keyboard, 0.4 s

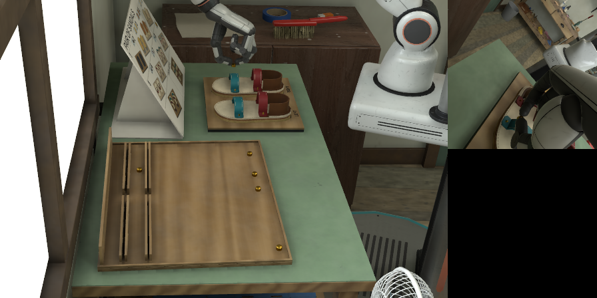R 66 852 1787, 2 98 -21, 99 1 16, 0, tips 25 52 155, 26 80 157, 9 64 89, -14 61 79, -31 59 72. Base. Camera 923, 2 54 84, 100 -4 0

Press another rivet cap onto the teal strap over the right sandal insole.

> a1 f20 w1
